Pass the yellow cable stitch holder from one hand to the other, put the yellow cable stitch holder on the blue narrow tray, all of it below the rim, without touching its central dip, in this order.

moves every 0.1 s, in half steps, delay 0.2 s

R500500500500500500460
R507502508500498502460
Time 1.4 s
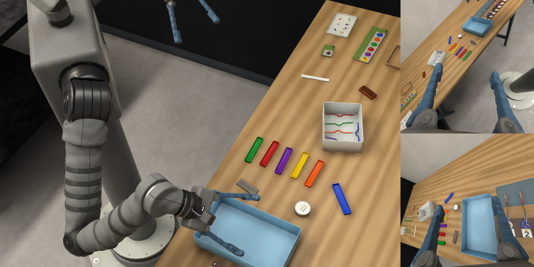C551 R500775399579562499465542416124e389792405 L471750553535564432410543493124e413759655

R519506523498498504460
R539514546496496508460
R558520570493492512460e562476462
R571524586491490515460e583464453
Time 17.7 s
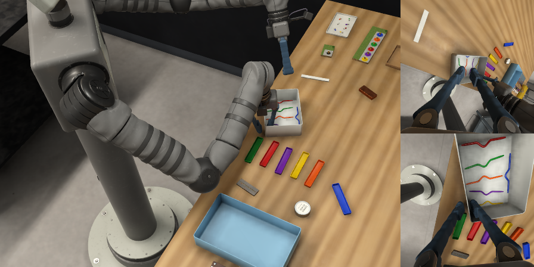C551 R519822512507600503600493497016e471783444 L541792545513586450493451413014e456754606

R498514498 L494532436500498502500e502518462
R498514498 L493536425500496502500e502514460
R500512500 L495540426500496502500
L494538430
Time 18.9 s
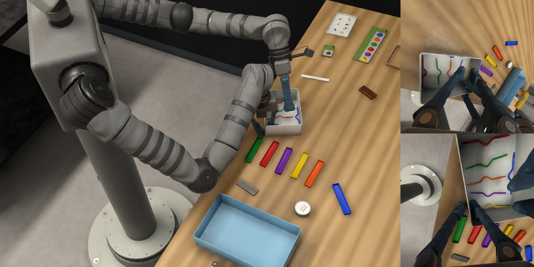C551 R518825513508600503600492497016e469784445 L540810519513586450497450413014e456761587

L503522488e500498494
hold
hold
hold
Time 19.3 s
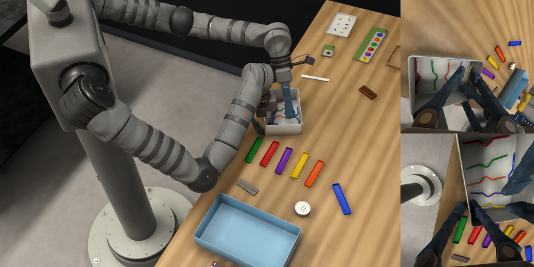C551 R518825513508600503600493497016e469784445 L540814517513586450497450413014e456762585

hold
hold
R498502502
hold
R498502504
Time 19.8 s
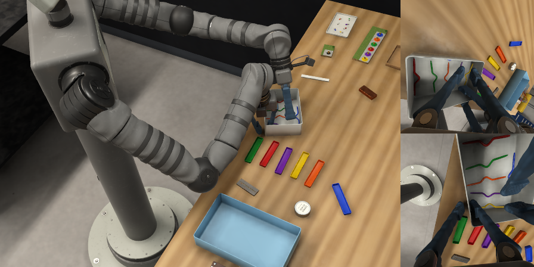C551 R518825514508600503600493497016e469784445 L540815517514586451497450413014e456761585

hold
R498504506
hold
hold
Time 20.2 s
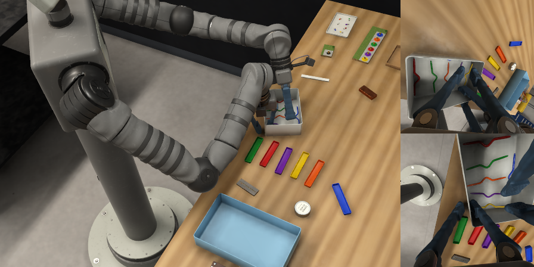C551 R518825514508600503600493497016e469784445 L540815517514586451497450413014e456761585

hold
R500502502
hold
hold
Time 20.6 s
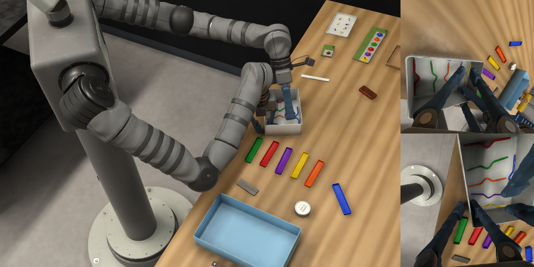C551 R518825514508600503600493497016e469784446 L540815517514586451497450413014e456761585

hold
R500502502
hold
R500502504
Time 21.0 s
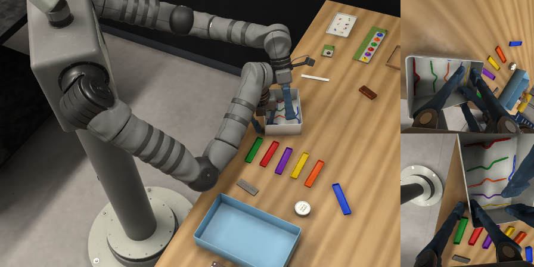C551 R518825515507600503600493497016e470784446 L540815517514586451497450413014e456761585

hold
hold
hold
hold
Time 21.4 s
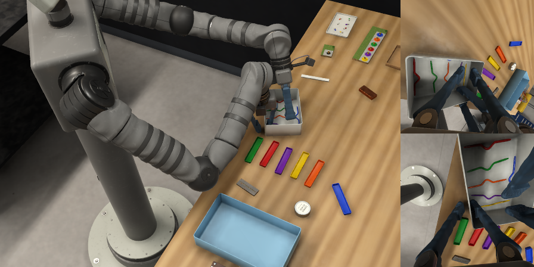C551 R518825515507600503600493497016e470784446 L540815517514586451497450413014e456761585

hold
hold
hold
R500502498
hold
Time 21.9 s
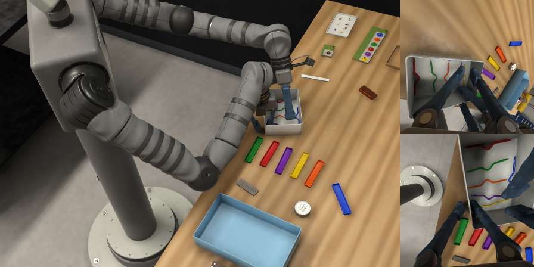C551 R518825515507600503600493497016e470784446 L540815517514586451497450413014e456761585

R500502496
hold
hold
hold
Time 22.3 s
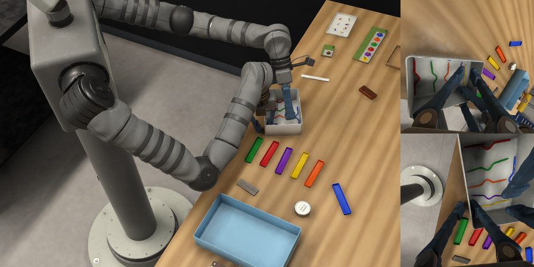C551 R518825515507600503600493497016e470784446 L540815517514586451497450413014e456761585

hold
L502508496504498500500
L504514494512496503500
L505522488522492503500
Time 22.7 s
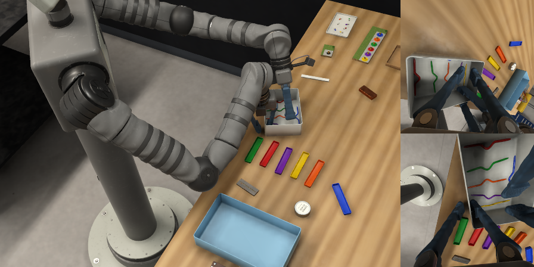C551 R518825515507600503600493497016e469784446 L540815517514586451497450413014e456761585

L507526486526490504500e517460449
L505528486522492503500e513462449
L507526490516496503500e509470456
L502522492508498500500e504484470
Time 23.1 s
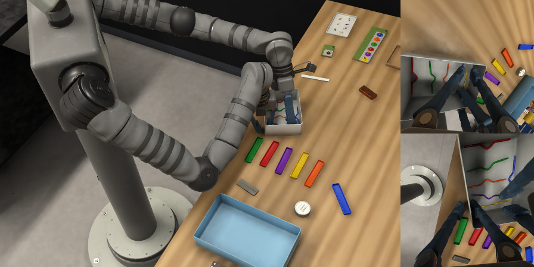C551 R518825515507600503600493497016e470784446 L542820514514592464503463407014e459755577

L502516494
L502512498
hold
L500504498
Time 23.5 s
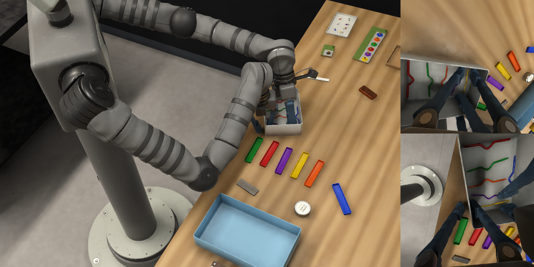C551 R518825515507600503600493497016e470784446 L542823513514593467504466406014e459754573

hold
L500502498500500500486
hold
hold
hold
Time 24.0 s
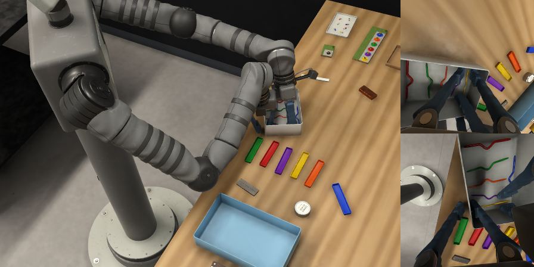C551 R518825515507600503600493497016e469784446 L542823513514593467504466406014e459754572

L500502500
hold
hold
hold
